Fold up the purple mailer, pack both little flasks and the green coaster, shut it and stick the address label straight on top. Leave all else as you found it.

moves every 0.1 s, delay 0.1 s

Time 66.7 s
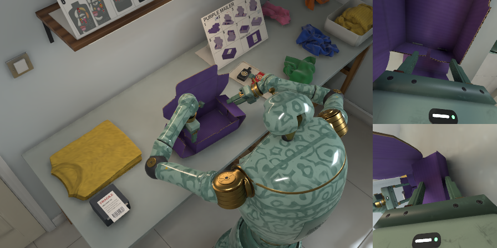C553 R556837530422562496556574538051e668811515 L506839484500600500557500418078e476802420

R486500490507500490500
R488502493508500487500
R492505495509500486500
R495506496510500486500
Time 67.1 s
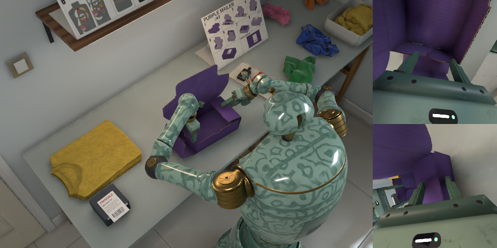C553 R551836527430571502565563544051e658810519 L506839484500600500557500418078e476802420

R496507497511499485500
R497509498510499484500
R498510499510500484500
R499511499510500485500
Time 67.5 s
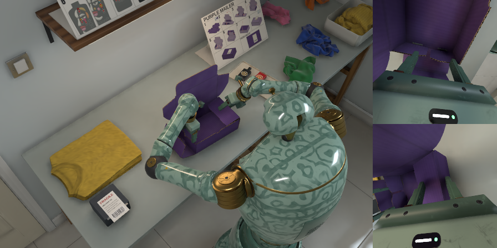C553 R548839525449585515577537553051e647807522 L506839484500600500557500418078e476802420

R500514500510500485500
R502518502510500485500
R505516503508500487497
R507512504506500491500
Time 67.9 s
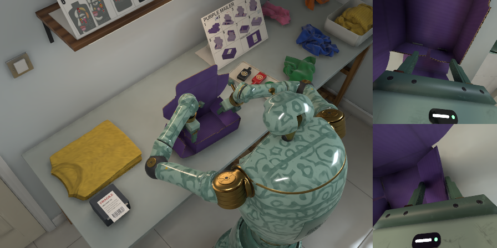C553 R548844525467590527582514556051e635806523 L506839484500600500557500418078e476802420

R505507503503500495500
hold
hold
R500500500
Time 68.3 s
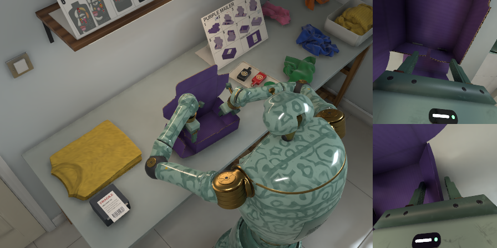C553 R550848527477591534583500556048e633806523 L506839484500600500557499418078e476802420

R500500500500500500503
hold
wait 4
R501500500
hold
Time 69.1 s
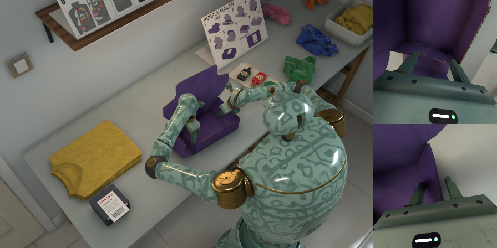C553 R550848526477591534583500556051e633806523 L506839484501600500557499418078e476802420

hold
hold
R503504502500500500471
R506508504
R505510503
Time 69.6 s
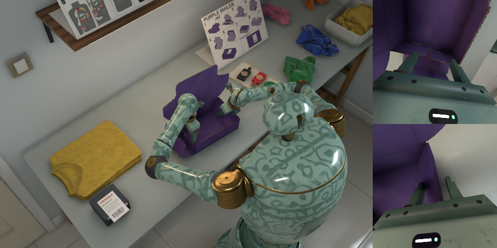C553 R551849527477591534583500556050e634806523 L506839484501600500557499418078e476802420

R504509505501500499500
R502510503
R502511502
R502510502
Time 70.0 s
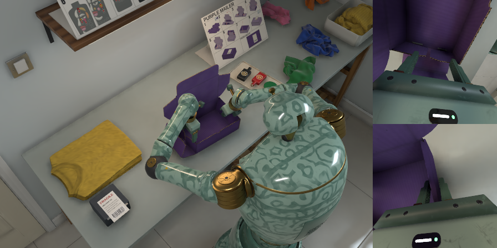C553 R552852527476591533583501556023e635808522 L507839484501600500557499418078e476802420

R502510502
R502511502
R501511502
R501511502
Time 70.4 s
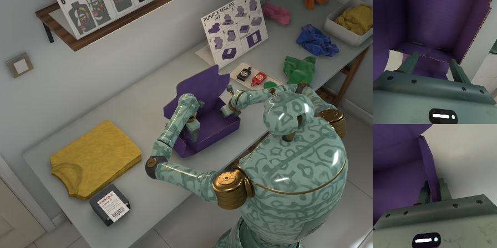C553 R552853527477592533583501556022e635808522 L507839484501600500558500418077e476802420

hold
hold
hold
hold
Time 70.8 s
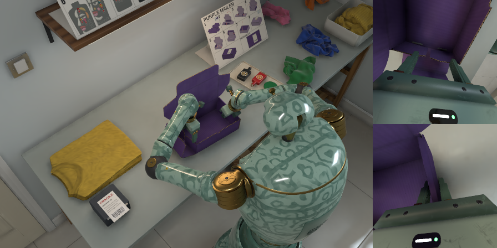C553 R552854527478592532583500556022e635808522 L507839484501600500557499418078e476802420

R500507503502500501478
R500505503
R500503503
R499502501
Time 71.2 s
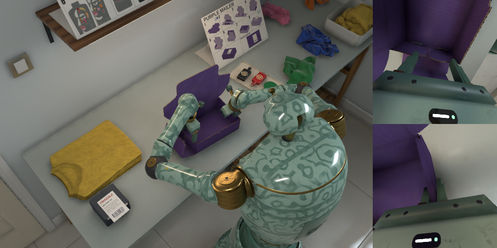C553 R552854527479592532583500556010e635808522 L506839484501600500557499418078e476802420

hold
hold
hold
L499486500
